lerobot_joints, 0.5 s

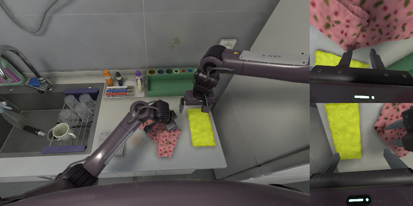R joints 91 42 -110 98 -70 -2 145, 475 -202 138, 0 0 -100, 0 100 0, 110. L joints 18 1 -39 84 -50 -69 26, 450 -99 55, 21 -29 -93, 90 43 8, 43. Torso joints 823. Base. Camera 127 -6 722, 56 -3 -83, -5 -100 0
{"right_j1.pos": 90.9, "right_j2.pos": 42.2, "right_j3.pos": -110.4, "right_j4.pos": 97.7, "right_j5.pos": -70.3, "right_j6.pos": -2.0, "right_j7.pos": 145.0, "right_grip.pos": 100, "left_j1.pos": 17.7, "left_j2.pos": 0.5, "left_j3.pos": -39.5, "left_j4.pos": 83.7, "left_j5.pos": -49.7, "left_j6.pos": -68.8, "left_j7.pos": 25.5, "left_grip.pos": 39, "t1.pos": 822.7, "forward.pos": 0.0, "left.pos": 0.0, "turn_left.pos": 0.0}

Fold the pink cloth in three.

{"right_j1.pos": 91.0, "right_j2.pos": 42.3, "right_j3.pos": -110.4, "right_j4.pos": 97.9, "right_j5.pos": -70.3, "right_j6.pos": -2.0, "right_j7.pos": 145.1, "right_grip.pos": 100, "left_j1.pos": 37.0, "left_j2.pos": 5.2, "left_j3.pos": -47.4, "left_j4.pos": 65.8, "left_j5.pos": -60.9, "left_j6.pos": -51.7, "left_j7.pos": 54.1, "left_grip.pos": 39, "t1.pos": 822.8, "forward.pos": 0.0, "left.pos": 0.1, "turn_left.pos": 0.0}
